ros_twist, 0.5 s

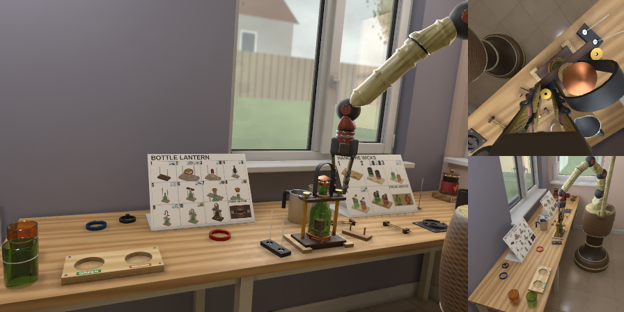R 419 342 206, 1 1 -100, 58 82 1, 23. Base. Camera -541 1095 486, 93 -33 -16, -33 -94 6

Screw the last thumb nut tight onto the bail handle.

twist: {linear: {x: 0.000, y: 0.000, z: 0.000}, angular: {x: 0.00, y: 0.00, z: -0.80}}
gripper: {position: 0.018}
cmd_vel: {linear: {x: 0.000, y: 0.000}, angular: {z: 0.000}}
